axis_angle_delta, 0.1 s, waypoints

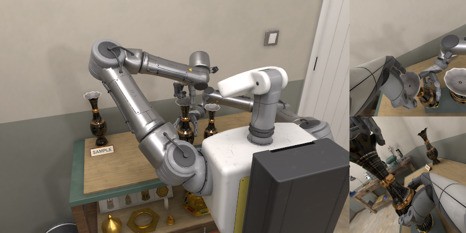R 535 61 923, -87 32 -37, 34 94 0, 74, tips 11 5 134, 27 93 135, 7 98 135, -11 46 60. L 531 60 1087, 0 0 -100, -94 -33 0, 48, tips 11 -6 134, 16 -94 135, 7 -47 78, -11 -44 69. Base. Camera -467 382 1593, 85 -23 -48, -28 -96 -3

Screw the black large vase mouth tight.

right position: 0.0 0.0 -0.4; rotation: -0.04 -0.99 0.14 0.1; gripper: 6.0; thumb: 0.3 2.5 -0.1; index: -0.2 -1.3 -0.1; middle: -0.2 -1.2 -0.1; ring: 0.0 -0.1 0.1
left position: 0.0 0.0 0.0; rotation: 0.01 0.00 -1.00 3.8; gripper: 3.3; thumb: 0.0 -1.4 0.0; index: 0.1 1.4 0.0; middle: 0.0 0.0 -0.3; ring: 0.0 0.0 -0.3
base: 0.0 0.0 0.0
